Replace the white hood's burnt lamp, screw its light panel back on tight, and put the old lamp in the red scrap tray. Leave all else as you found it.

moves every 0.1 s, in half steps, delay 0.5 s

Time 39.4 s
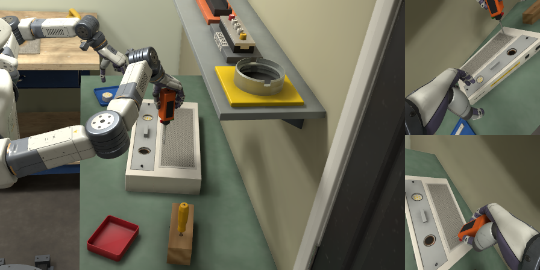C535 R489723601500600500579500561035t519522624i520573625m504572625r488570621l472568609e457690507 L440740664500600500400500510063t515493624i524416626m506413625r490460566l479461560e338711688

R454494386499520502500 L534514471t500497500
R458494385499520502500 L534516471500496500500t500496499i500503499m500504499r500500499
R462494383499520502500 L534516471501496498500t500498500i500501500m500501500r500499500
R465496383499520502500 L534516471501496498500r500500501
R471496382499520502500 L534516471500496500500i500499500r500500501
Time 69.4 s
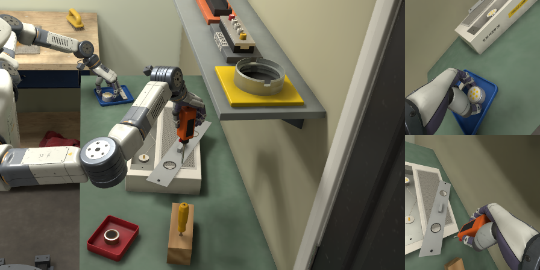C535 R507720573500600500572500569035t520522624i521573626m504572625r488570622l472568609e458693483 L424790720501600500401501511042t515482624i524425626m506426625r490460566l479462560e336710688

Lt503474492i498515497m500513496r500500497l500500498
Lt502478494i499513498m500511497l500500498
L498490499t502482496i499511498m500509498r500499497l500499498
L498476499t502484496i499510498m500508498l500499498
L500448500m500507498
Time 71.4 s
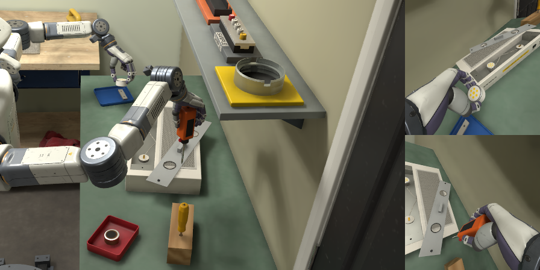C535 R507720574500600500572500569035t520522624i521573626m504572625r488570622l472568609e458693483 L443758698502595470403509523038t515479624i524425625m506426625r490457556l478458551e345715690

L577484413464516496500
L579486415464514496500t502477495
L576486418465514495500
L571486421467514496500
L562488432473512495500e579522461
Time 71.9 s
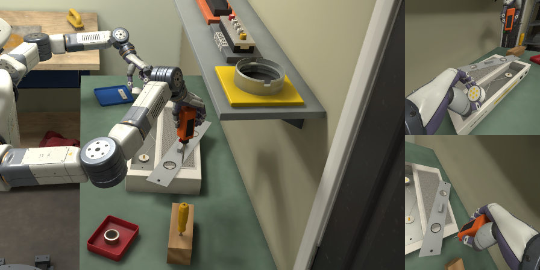C535 R507720574500600500572500569035t520522624i521573626m504572625r488569621l472568609e458693483 L462753677499582443407521531039t515479624i524425625m506426625r490457556l478458551e364725689

L546492447478508498500e558518468
L528494469486504498500t502479495
L511498486493502499500
hold
hold
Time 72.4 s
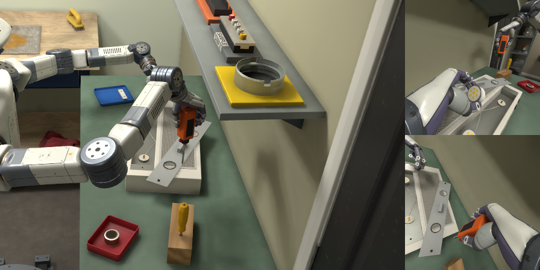C535 R507720574500600500572500569035t520522624i521573626m504572625r488569621l472568609e458693483 L481749656493562422413534535039t515479625i524424625m506426625r490457556l478458551e386735682

hold
hold
L500502500506498499500
L501506498512494502500
L501510498520488504500
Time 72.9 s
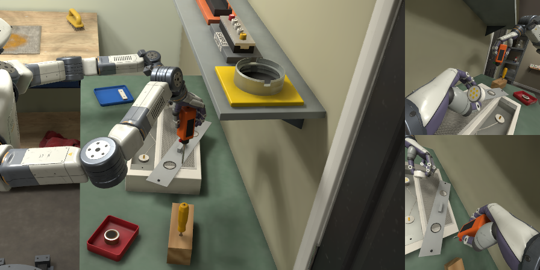C535 R507720574500600500572500569035t520522624i521573626m504572625r488569621l472568609e458693483 L488747648490553416415539535039t515479625i524425625m506426625r490457556l478458551e395738677

L503514497527484505500
L504516498532482506500
Rt498533489r501496499 L508516496535480505500
L508518496536480507500
L507516495536480507500
L507518495536478507500
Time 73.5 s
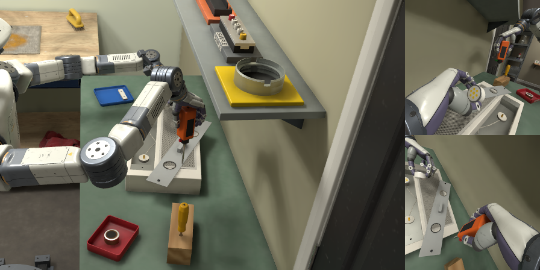C535 R507720574500600500572500569035t520522624i521573626m504572625r488569621l472568609e458693483 L488749648492559419413535534039t515479625i524425625m506426625r490457556l478458551e393737678

L507518495536478507500
L507518495536480507500
L509518495536480507500
L509520495536480507500
L508522494536480507500
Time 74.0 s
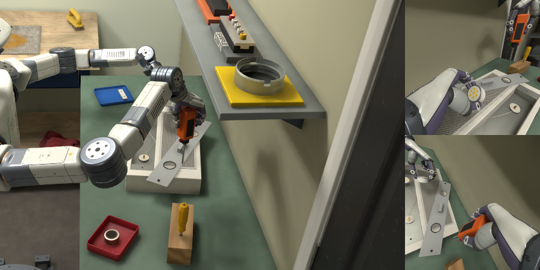C535 R507720574500600500572500569035t519522624i521573626m504572625r488570621l472568609e458693483 L490754648500579439406521528039t515479625i524425625m506426625r490457556l478458551e387731682

L508522494538480508500
L508520494536480507500e525476492
L509520495533480507500e527484489
L508522496529482506500e529490487
L507530495522488505500
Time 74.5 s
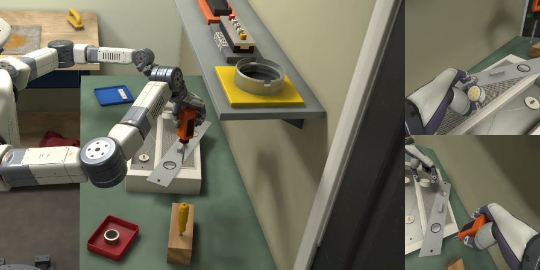C535 R507720574500600500572500569036t519522624i521573626m504572625r488570621l472568609e458693483 L492759648503594465402509515039t515479625i524425625m506426625r490457556l478458551e387726684

L504536498514492502500
L501534498507496501500t501480495i499511498m501508498
L499526502t501484497i499509499m501506499
L497514500t500495499i500503500m500502500
Lt500501500i500499500m499499500
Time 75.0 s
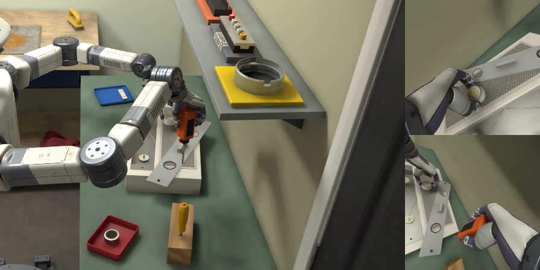C535 R507719573500600500572500569036t519522624i521573626m504572625r488570621l472568609e458693483 L494765647501600493400501500039t515479625i524425625m506426625r490457556l478458551e392722681

Lt500503500i500497500m499497500
Rt500533489i499481495m501491497r500496499 L500502500t500505500i500495500m500495500
Lt500513500i499488500m500488500r500502504l500502504
Lt500511500i500493500m500492500r500501503l500501503
Rt500534488 Lt500507500i500497500r500502507l501502505
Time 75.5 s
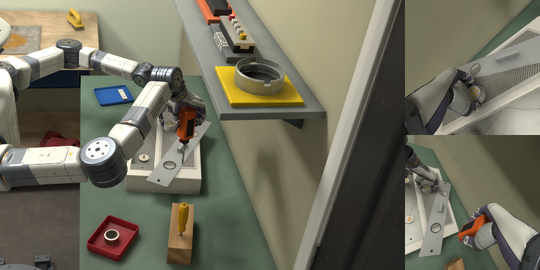C535 R507720574500600500572500569036t519522624i521573626m504572625r488570621l472568609e458693483 L495772647500600500400500497040t515479625i524424626m506425625r490457556l478458551e394724680

L500498500500502500500t500501500m501500500l501500503
L503498500500512500500r500500504l500500503
L506498499500526500500r500500502l500500502
L504498501501548498500r500500502
L502498501501566498500l501500501
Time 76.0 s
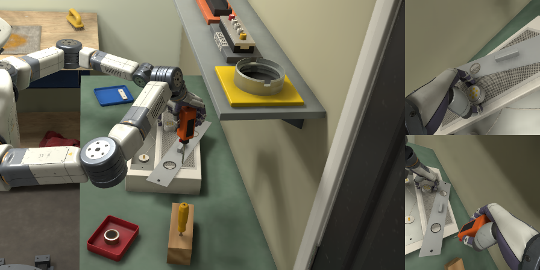C535 R507720574500600500572500569035t519522624i520573626m504572625r488570621l472568609e458693483 L495772647500600500400500497062t515491625i524413626m506415625r490459559l478460554e394724680

L499500502500580500500l501500501
L500500500500588500500r500500501
Rt501535487i500480494m500490496 L500500500500588500500
L501498498500584500500l500501501
L498500499500568500500e546502470
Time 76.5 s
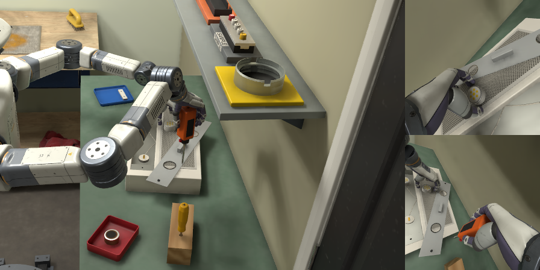C535 R507720573500600500572500569035t519522624i520573626m504572625r488570621l472568609e458693483 L495772647500600500400500508062t515492625i524414626m507414625r490459564l478460558e394724680

Rt501537486i500479494r500495499 L498500499501548498500t500498500i500502500m500504500
Rt501538485i500478494m501489497 L499498502501526498500t500489500i500511500m500512500
Rt501539485i501477494 Lm500512500
Lt500490500i500511500m500505500
L498500499500500500500t500497500m500504500
